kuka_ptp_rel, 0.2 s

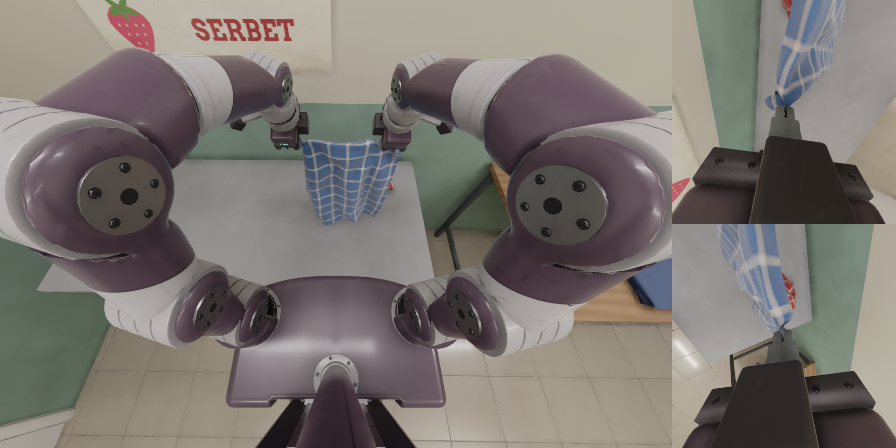R joints -13 -6 10 109 -9 42 -70, 443 -124 1256, 43 -1 -90, 90 -3 43, 3. L joints -16 -2 7 109 -9 42 -70, 448 103 1256, 42 -1 -91, -91 2 -42, 2. Torso joints 799. Base. Head 0 62. Camera 6 0 1655, 47 0 -88, 0 -100 0

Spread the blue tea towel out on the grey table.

R: PTP_REL {A1 0.01, A2 0.03, A3 0.04, A4 0.19, A5 -0.04, A6 -0.26, A7 0.04}
R: GRIP(0.8)
L: PTP_REL {A1 -0.01, A2 0.00, A3 0.13, A4 0.16, A5 -0.06, A6 -0.30, A7 0.08}
L: GRIP(0.0)
SET_torso({t1 18.9})
